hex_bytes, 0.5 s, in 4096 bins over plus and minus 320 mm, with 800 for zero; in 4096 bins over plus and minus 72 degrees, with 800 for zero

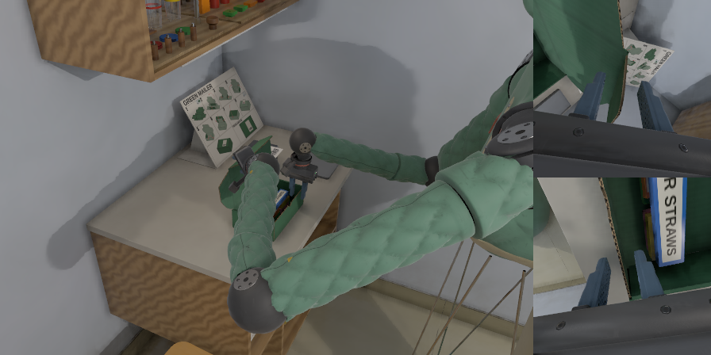R 115 968 1372, -4 100 2, -90 -4 44, 30. L -76 799 1291, -36 44 82, -47 -85 24, 40. Base. Camera 1048, 0 55 84, 100 -1 0

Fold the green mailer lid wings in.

6F98316BD6B0841502B9092A81374A9E37D968CA27800800800
